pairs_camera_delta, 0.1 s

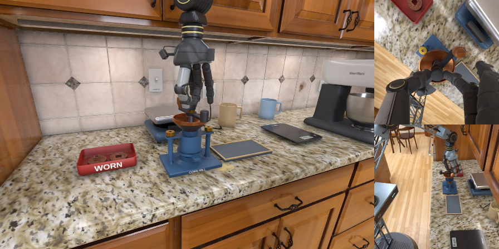R 10 -67 557, -2 95 32, 44 -28 85, 24, tips 0 -24 175, 30 99 175, 0 23 177, -30 96 176. Camera 1234, 2 -95 -31

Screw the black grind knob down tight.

position x=+1 y=-1 z=+0 rotation rx=-0.3 ry=+19.0 rz=+6.3 grip=-15 thumb thumb_x=+0 thumb_y=+28 thumb_z=-12 index index_x=+0 index_y=+0 index_z=+0 middle middle_x=+0 middle_y=-41 middle_z=-21 ring ring_x=+0 ring_y=-1 ring_z=+0
